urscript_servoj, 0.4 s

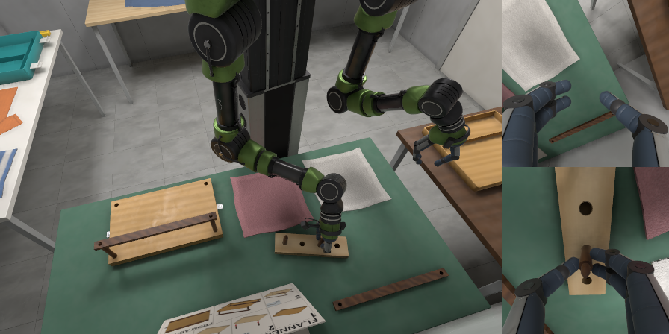R joints -35 -10 104 145 74 64, 401 -69 860, 0 0 -100, -91 42 0, 13, tips 0 -15 146, 12 14 147, -12 15 146. L joints 5 -12 142 -24 -96 -151, 374 294 1068, 0 0 -100, 72 70 0, 36, tips 0 27 145, 12 -26 147, -12 -26 146. Torso joints 732. Base. Camera 643 -405 1773, -56 22 -80, 41 91 -4
servoj([-0.6172, -0.1828, 1.8212, 2.5261, 1.2976, 1.1143]) # right
rq_move(230) # right
set_thumb([0.000, -0.015, 0.146]) # right
set_index([0.012, 0.014, 0.147]) # right
set_middle([-0.012, 0.015, 0.146]) # right
servoj([0.0958, -0.2153, 2.4869, -0.4172, -1.6778, -2.6422]) # left
rq_move(183) # left
set_thumb([0.000, 0.027, 0.145]) # left
set_index([0.012, -0.026, 0.147]) # left
set_middle([-0.012, -0.026, 0.146]) # left
set_torso([0.732])
set_base([0.000, 0.000, 0.0000])

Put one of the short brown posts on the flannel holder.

rq_move(241) # right
set_thumb([0.000, -0.014, 0.146]) # right
set_index([0.012, 0.013, 0.147]) # right
set_middle([-0.012, 0.007, 0.147]) # right
rq_move(182) # left
set_index([0.012, -0.026, 0.146]) # left
set_base([0.000, 0.000, 0.0001])
